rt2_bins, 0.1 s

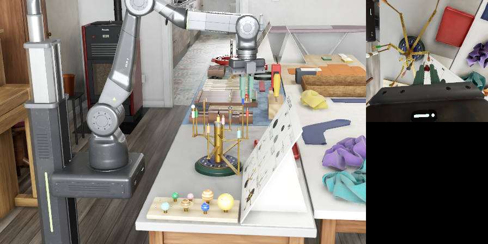R 563 -61 1032, -1 -1 -100, 94 34 -1, 14. Camera 566 -1750 1435, -12 95 -28, 99 12 -2

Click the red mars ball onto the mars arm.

0 129 129 125 128 128 128 255
